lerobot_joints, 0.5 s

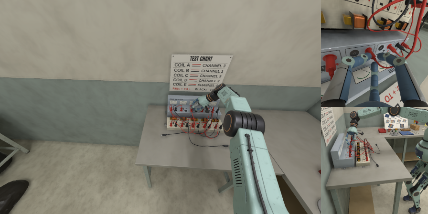R joints 12 62 37 40 71 -94, 724 -8 114, 23 55 -80, 28 75 60, 17, tips 0 -17 148, 14 8 147, -14 8 147. Torso joints 282. Base. Camera 56 215 691, 75 5 -66, 6 -100 0
{"j1.pos": 12.1, "j2.pos": 62.0, "j3.pos": 36.9, "j4.pos": 40.0, "j5.pos": 71.1, "j6.pos": -93.8, "grip.pos": 12, "thumb_x.pos": 0.0, "thumb_y.pos": -17.0, "thumb_z.pos": 147.6, "index_x.pos": 14.1, "index_y.pos": 8.3, "index_z.pos": 147.4, "middle_x.pos": -13.9, "middle_y.pos": 8.1, "middle_z.pos": 146.8, "t1.pos": 282.2, "forward.pos": 0.0, "left.pos": 0.0, "turn_left.pos": 0.0}

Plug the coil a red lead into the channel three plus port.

{"j1.pos": 13.0, "j2.pos": 60.1, "j3.pos": 37.3, "j4.pos": 39.9, "j5.pos": 72.9, "j6.pos": -93.4, "grip.pos": 10, "thumb_x.pos": 0.0, "thumb_y.pos": -15.1, "thumb_z.pos": 146.2, "index_x.pos": 14.0, "index_y.pos": 8.3, "index_z.pos": 147.2, "middle_x.pos": -13.0, "middle_y.pos": 8.1, "middle_z.pos": 146.9, "t1.pos": 282.2, "forward.pos": -0.1, "left.pos": 0.0, "turn_left.pos": 0.0}
